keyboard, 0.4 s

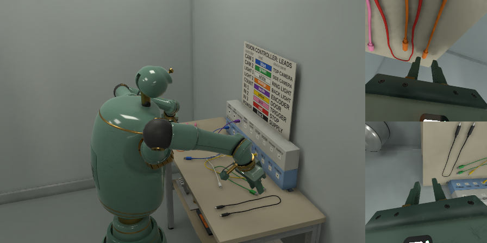R 242 750 1099, 37 91 22, -51 0 86, 31. L -128 927 2031, -22 83 52, -92 1 -40, 29. Base. Camera 1766, -1 40 91, 100 3 0

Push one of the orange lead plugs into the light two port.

L> d1 f3 w1
